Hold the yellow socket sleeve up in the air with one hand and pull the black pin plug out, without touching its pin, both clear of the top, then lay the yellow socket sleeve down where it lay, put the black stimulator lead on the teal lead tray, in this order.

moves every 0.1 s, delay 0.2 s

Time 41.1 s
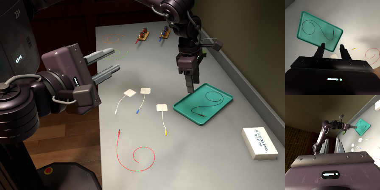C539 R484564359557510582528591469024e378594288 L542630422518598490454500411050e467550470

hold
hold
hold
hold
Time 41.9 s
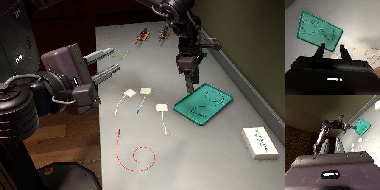C539 R484564359557510582528591469024e378594288 L542630422518598490454500411050e467550470

hold
hold
hold
hold
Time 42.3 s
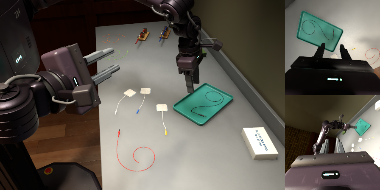C539 R484564359557510582528591469024e378594288 L542630422518598490454500411050e467550470

done
